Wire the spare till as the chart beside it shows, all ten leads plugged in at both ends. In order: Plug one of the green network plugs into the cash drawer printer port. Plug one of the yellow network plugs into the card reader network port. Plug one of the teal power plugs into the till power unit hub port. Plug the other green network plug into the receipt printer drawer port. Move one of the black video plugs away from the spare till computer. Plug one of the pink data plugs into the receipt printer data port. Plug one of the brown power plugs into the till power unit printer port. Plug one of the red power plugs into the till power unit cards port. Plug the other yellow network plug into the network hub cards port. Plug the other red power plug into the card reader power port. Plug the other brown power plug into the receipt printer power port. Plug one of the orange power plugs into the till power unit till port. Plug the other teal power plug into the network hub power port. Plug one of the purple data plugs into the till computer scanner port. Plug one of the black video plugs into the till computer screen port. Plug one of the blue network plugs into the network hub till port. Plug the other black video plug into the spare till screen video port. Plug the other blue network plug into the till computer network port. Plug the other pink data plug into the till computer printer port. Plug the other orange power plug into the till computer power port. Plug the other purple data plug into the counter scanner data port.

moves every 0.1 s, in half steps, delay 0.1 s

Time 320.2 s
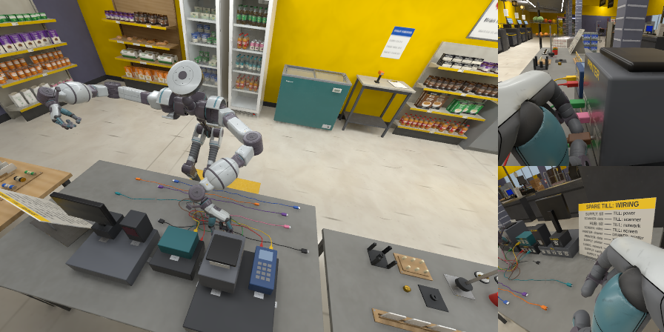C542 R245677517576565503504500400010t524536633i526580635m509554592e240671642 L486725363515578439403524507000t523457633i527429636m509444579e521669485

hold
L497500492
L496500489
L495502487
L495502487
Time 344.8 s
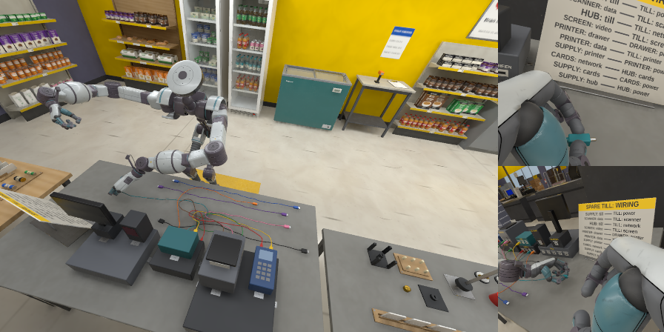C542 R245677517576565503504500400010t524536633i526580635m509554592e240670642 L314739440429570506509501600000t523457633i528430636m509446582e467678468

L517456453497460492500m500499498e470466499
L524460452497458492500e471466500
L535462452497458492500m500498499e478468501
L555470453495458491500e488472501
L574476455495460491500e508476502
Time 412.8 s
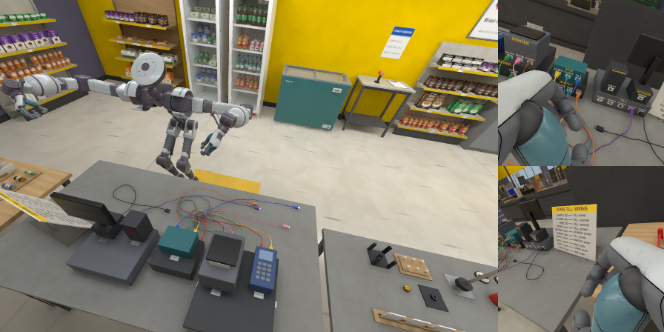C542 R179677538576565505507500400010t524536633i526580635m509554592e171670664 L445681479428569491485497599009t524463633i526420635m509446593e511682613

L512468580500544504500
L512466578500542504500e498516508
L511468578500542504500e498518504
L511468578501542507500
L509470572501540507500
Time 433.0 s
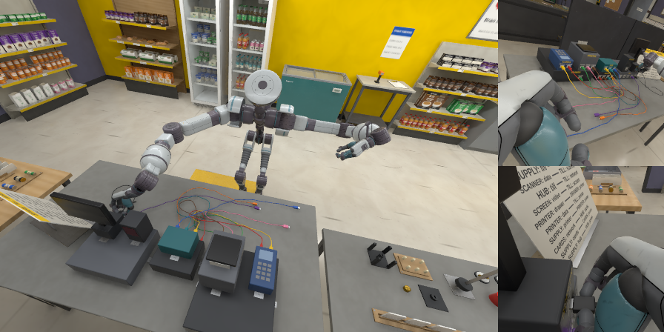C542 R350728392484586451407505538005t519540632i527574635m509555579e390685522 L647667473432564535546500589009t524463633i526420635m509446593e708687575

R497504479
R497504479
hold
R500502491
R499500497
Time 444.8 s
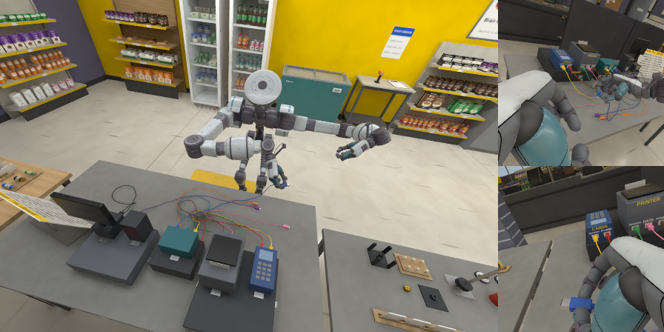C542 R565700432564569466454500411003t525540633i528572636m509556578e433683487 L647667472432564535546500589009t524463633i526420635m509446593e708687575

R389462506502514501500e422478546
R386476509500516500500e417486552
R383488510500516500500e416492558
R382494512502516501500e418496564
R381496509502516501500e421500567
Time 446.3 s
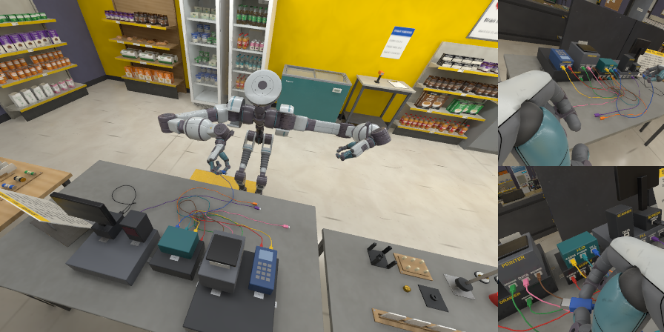C542 R473690440543569443420500440003t525540633i528572636m509556577e376677545 L646667472432564535545500589009t524463633i526420635m509446593e708687575

R384502508502518501500e464498589
R383506506502520501500e471496581
R385514502502522501500e478498571
R386520498502522501500
R389528493502524501500
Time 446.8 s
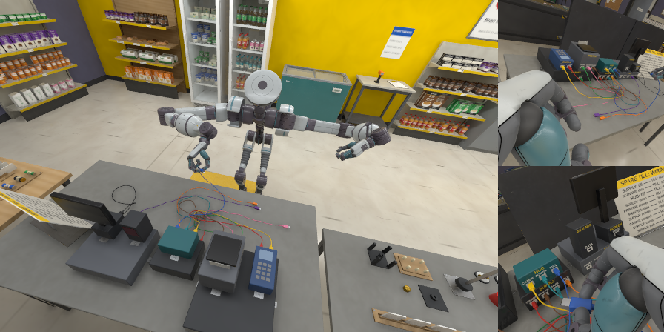C542 R446692442534570437412501453003t526540633i527572636m509556578e370676562 L647667472432564535545500589009t524463633i526420635m509446593e708686575

R390534491502524501500
R391540487504526502500t501513494i503488493m500500501
R395544485504526502500t501512494e497506521
R399550480504528502500t501513494i502488493e497504512
R402552479504528502500t501515493i501486492
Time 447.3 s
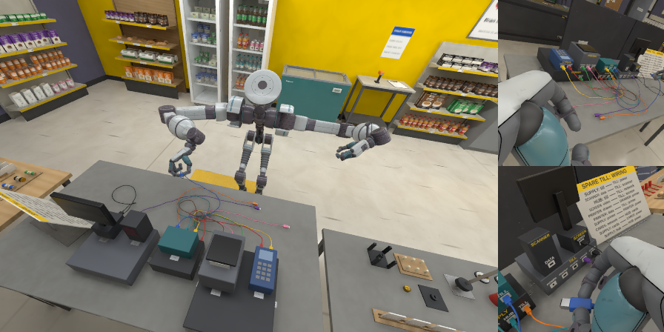C542 R418702439520572434404501472003t526540633i529572636m509556579e367679573 L647667472432564535545500589009t524463633i526420635m509446593e708686575

R403556477505528503500t501517491i502483490
R401556476505528503500t502520490i504481489
R403556475505528503500t502522488i504479487
R406556474503528503500t503524487i503477485e505514480
R416556468503526503500e508514468
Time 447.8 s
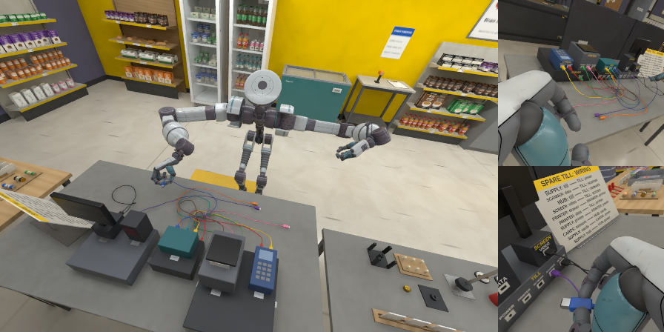C542 R389717433502575434400501498003t525540633i527572636m509556579e368683572 L647667472432564535546500589009t524463633i526420635m509446593e708687575

R425556461505526503500e510516458
R440554453505524503500e515518443
R454552448504522502500e518518436
R468548446504518502500
R477542445504516502500
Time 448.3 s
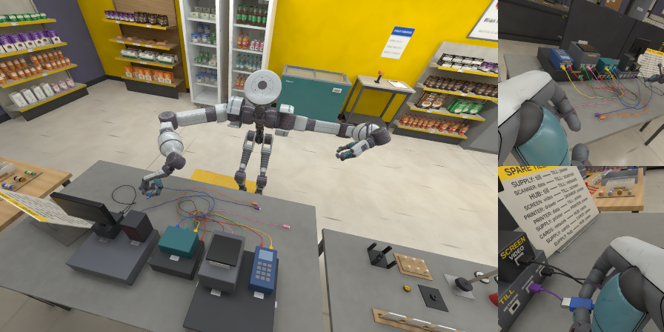C542 R374730423490578438401500516003t525540633i527572636m509556579e370686562 L647667472432564535546500589009t524463633i526420635m509446593e708687575

R485540447504514502500
R491538447504512502500
R495536449504510502500
R495534449504510502500e531510437
R495534449502510501500
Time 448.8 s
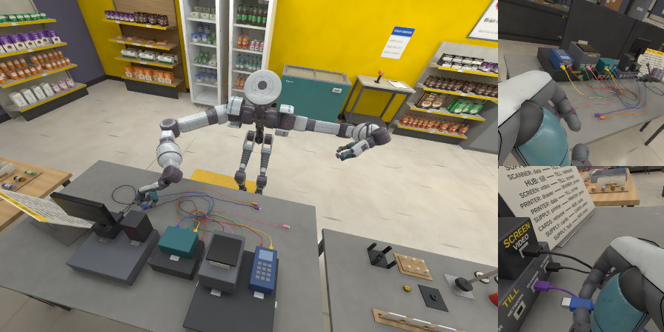C542 R370740410483580442404499526003t525540633i527572636m509556579e377692546 L647667472432564535546500589009t524463633i526420635m509446593e708687575

R495530449501510503500
R494532451501510503500t502525487i505476485
R494526455502508501500
R497516472
hold
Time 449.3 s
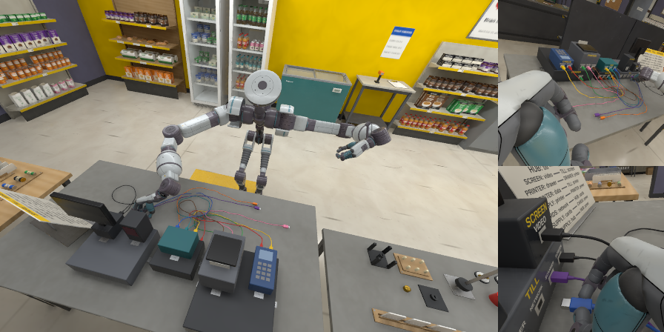C542 R368748398478581445406498534003t525541634i527572636m509556579e385695531 L647667472432564535546500589009t524463633i526420635m509446593e708687575

Rt503523487i505477485
Rt502520490i504481488m500501498
Rt501516492i503484491m500501497
R501500498t501512494i503488493m500501498
Rm500500501
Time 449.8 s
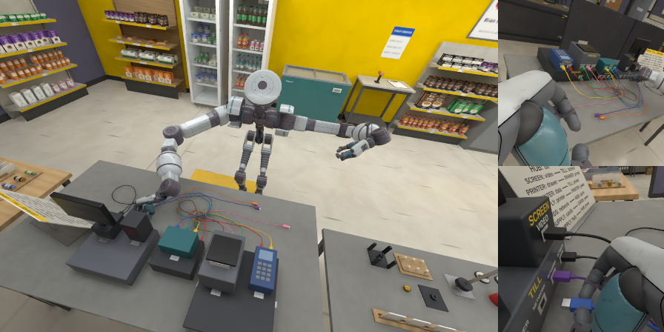C542 R368748398478581445406498534003t524541633i527572636m509557576e386696530 L647667472432564535546500589009t524463633i526420635m509446593e708687575

R501500498t501512495
R501500498
hold
hold
hold
R497502488
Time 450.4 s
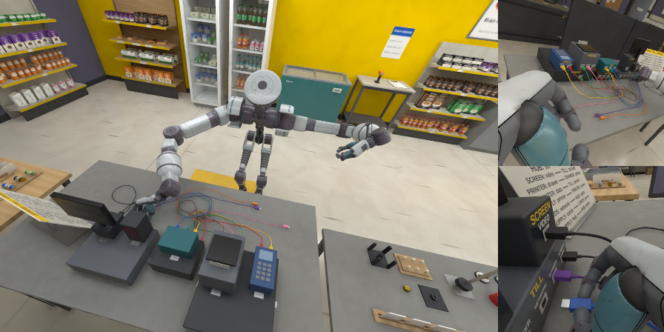C542 R368748398478581445406498534003t524540634i529571636m509557578e386696530 L647667472432564535546500589009t524463633i526420635m509446593e708687575

R495504478
R496504480
R499502493
R500500500
hold
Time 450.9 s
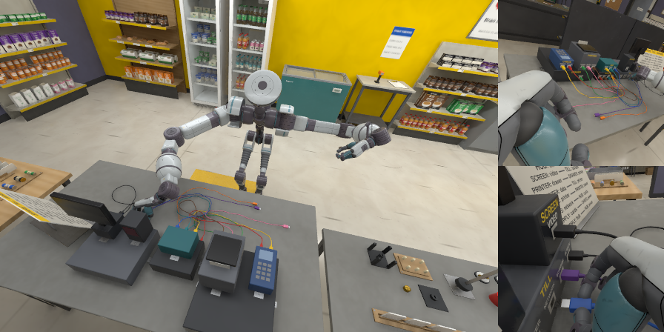C542 R367748394478581445406498534003t524540634i529571636m509557578e388696527 L647667472432564535546500589009t524463633i526420635m509446593e708687575

hold
hold
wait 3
R500500500501504494500
R499500497501506487500e504492491
R499500493501506487500t502513494i500488494m500499501
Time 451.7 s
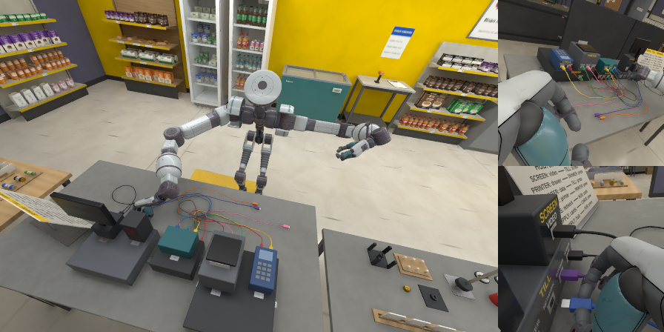C542 R367748395479581445406499535003t524540634i529571636m509557578e388696527 L647667472432564535546500589009t524463633i526420635m509446593e708687575

R496498489501506489500t503514493i501487493
R497500488t502514494i501488494
R496500485t502513494
R498500486
R497498488
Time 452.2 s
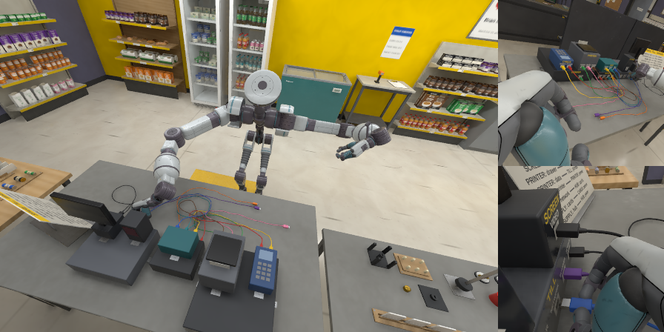C542 R367749392483583447408506539003t525540634i527571636m509556579e391696523 L647667472432564535546500589009t524463633i526420635m509446593e708687575

hold
R499500497
Rt502515493i503486493
Rt502514494i503487494
Rt502516492i503485492
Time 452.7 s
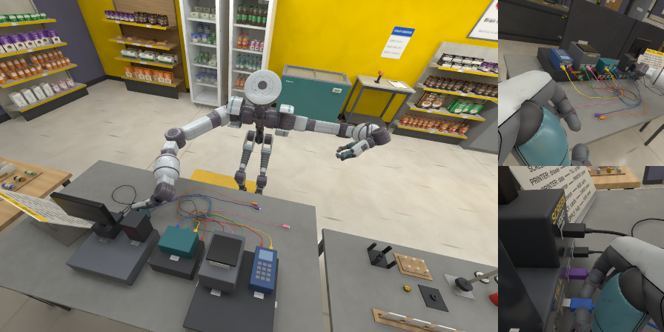C542 R367748391483583447408506538003t525540633i527571636m509556579e392696522 L647667472432564535546500589009t524463633i526420635m509446593e708687575

R499500497t503520490i503481489
R498500495t503522488i503479487
R497502492t503520490i503482489
R496502489t504522489i504480488
R497502488t504524487i504477485
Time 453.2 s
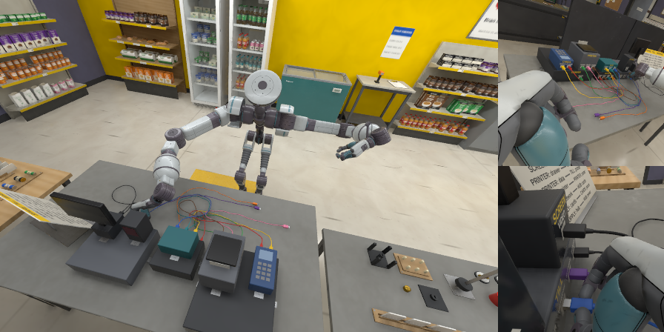C542 R366748390483583446408506538003t524541633i528572636m509556579e392696522 L647667472432564535546500589009t524463633i526420635m509446593e708687575

R499502488t504525486i503476484
R497502488
R498504486i505476485
R496504485
R497504483
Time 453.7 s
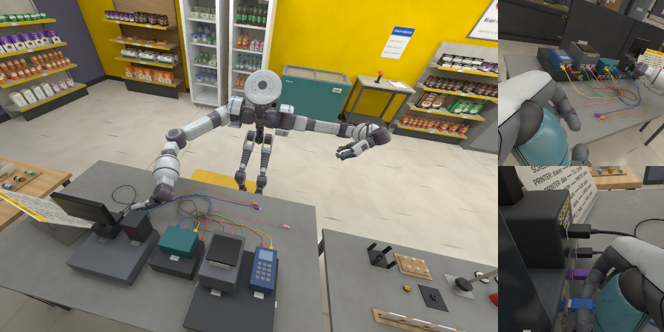C542 R366748389483583446408506538002t523541633i527572636m509556579e393696520 L647667473432564535546500589009t524463633i526420635m509446593e708687575

R497504483
R496504485
R497504483
hold
R497506488
